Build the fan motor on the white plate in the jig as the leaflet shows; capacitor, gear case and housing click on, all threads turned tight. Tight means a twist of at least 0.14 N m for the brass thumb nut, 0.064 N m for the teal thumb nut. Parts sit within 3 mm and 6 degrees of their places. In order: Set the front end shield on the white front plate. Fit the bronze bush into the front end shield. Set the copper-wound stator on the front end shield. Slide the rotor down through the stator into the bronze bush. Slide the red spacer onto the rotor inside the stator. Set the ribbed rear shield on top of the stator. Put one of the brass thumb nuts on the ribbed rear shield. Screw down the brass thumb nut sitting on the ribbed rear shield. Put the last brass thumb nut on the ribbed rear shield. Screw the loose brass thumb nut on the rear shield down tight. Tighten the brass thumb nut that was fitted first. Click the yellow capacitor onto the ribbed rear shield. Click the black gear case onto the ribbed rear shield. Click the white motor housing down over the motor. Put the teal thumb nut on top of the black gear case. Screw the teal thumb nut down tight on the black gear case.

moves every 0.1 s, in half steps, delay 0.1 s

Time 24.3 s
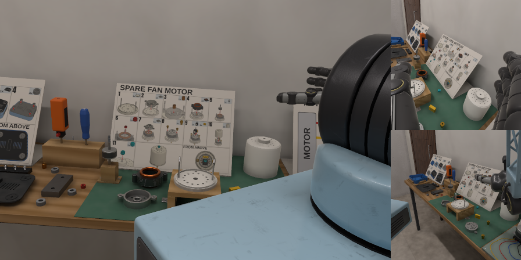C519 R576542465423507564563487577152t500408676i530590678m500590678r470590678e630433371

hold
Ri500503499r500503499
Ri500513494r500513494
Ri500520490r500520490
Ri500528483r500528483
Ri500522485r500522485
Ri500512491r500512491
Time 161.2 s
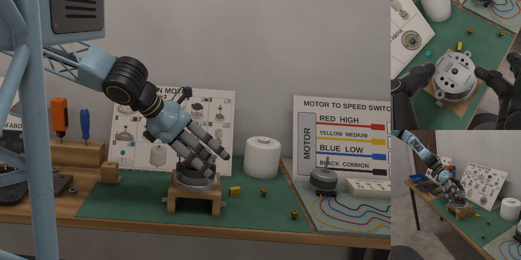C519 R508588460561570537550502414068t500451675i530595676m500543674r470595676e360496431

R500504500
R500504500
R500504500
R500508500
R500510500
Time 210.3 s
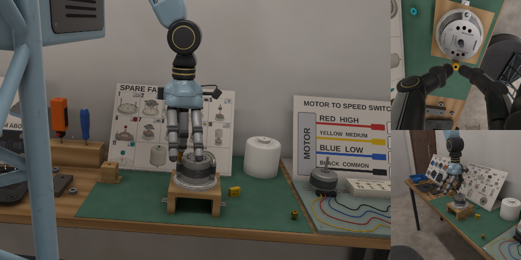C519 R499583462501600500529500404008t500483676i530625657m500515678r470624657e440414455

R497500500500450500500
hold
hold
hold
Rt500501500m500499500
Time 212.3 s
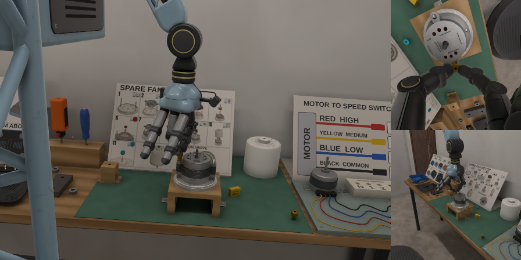C519 R498585462500600501446501416006t500484676i530625657m500513679r470623659e437419457

R498508501500560500500
R498506501500560500500
R498506501500558500500
R498508501500558500500m500501500
R498506501500558500500m500501500
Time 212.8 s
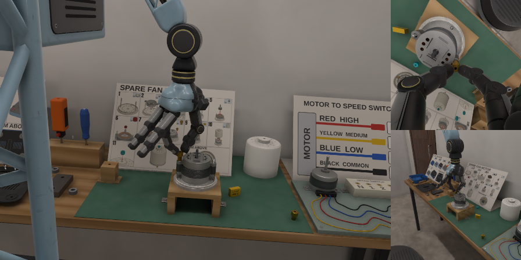C519 R498585462500600500411500455006t500484676i530625657m500514679r470623659e434420457

R498506501499558498500m500501500
R498506501499558498500m500500501
R498506501500558500500m500499500
R500508500500558500500
R499508498500558500500
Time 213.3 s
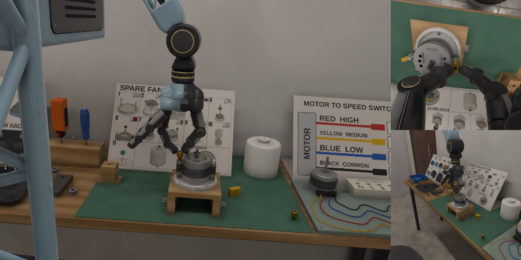C519 R498585463501600500400501507007t500484676i530625657m500515679r470623659e432421458

R497506500502558499500m500498500
R497506500500558500500m500497499
R500506500501558502500
R500506500501558502500t500502500m500497499
R498508501500558500500
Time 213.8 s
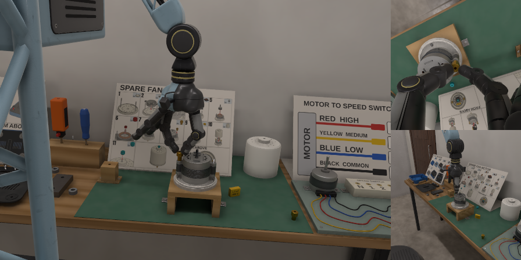C519 R498585463501600500417500556007t500484676i530625657m500515678r470623659e431422458

R498508501500558500500
R498506501500558500500m500496499
R498506501500558500500
R498508501500558500500
R498508501503558500500t500503499m500496499
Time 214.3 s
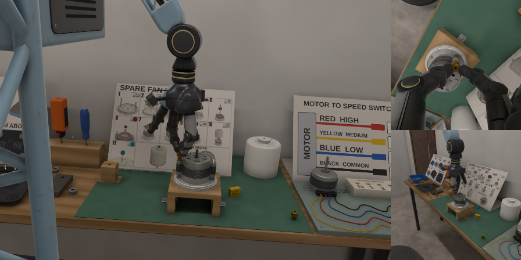C519 R498586463501600500452501588007t500484676i530625657m500515678r470623659e430423458

R498506501503558500500
R498506501500558500500m500495499
R498506501500558500500
R500508503500558500500
R501508502501558502500
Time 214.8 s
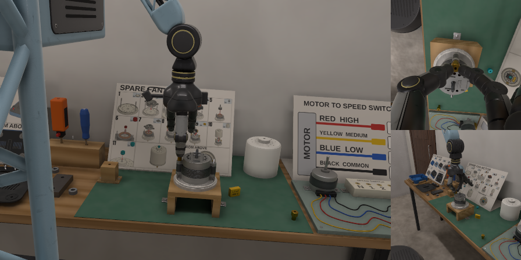C519 R498586463501600500508500600007t500484676i530625657m500514678r470623659e429424458

R501506502501558502500t500504499
R500506500502558499500
R498506501502558499500m500495498
R500508503500558500500
R501508502500558500500
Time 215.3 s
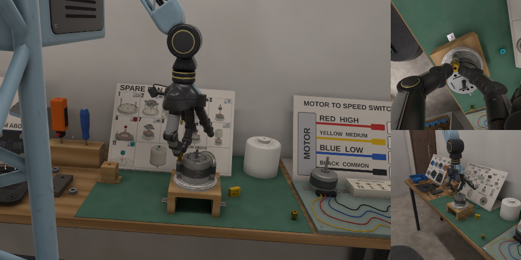C519 R498586463501600500557499582007t500484676i530625657m500514678r470623659e429425458

R501506502502558499500t500505499
R500506500502558499500
R501508502500548500500
R501508502500526500500
Rm500494498
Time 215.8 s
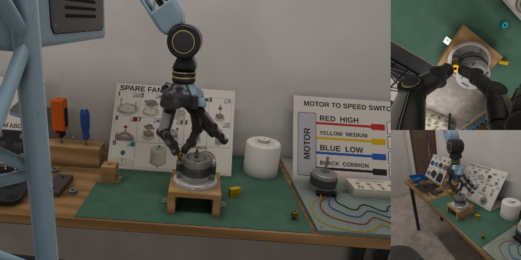C519 R498586462500600500588500547007t500484676i530625657m500514678r470623659e428425458

Rt500505499
hold
R501498502t500503499m500496499
R504494502
R504494502500484500500m500497499e518486497
R503496500498452501500m500500499
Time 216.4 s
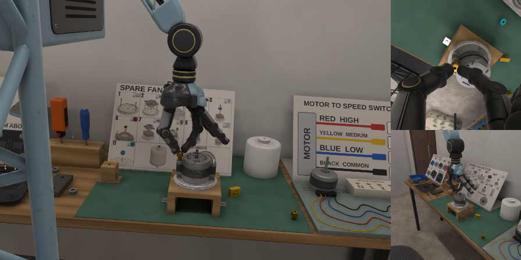C519 R499585463500600500588500547003t500485676i530625657m500511677r470623659e429423458

R501498502500426503500t500501499m500504501
R498500501501418502500t500498500
R498500501500416500500t500497500
R500500500500416500500
R500500500500416500500m500501500
